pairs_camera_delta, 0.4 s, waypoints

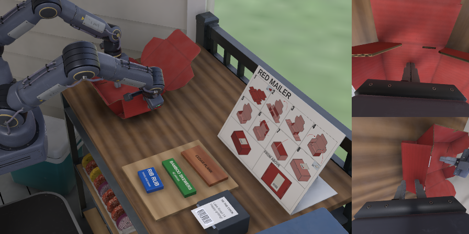R -102 -57 1836, -12 29 95, -49 -85 20, 24. L -240 -135 2042, 7 86 50, 88 -29 38, 0. Base. Camera 2043, 1 -78 -62

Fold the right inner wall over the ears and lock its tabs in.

R: position x=+26 y=+37 z=-9 rotation rx=+3.2 ry=-2.8 rz=+2.0 | L: position x=+3 y=-64 z=-44 rotation rx=+3.8 ry=-1.2 rz=+1.6 grip=+49 | base forward=+0 left=+0 turn_left=+0.0
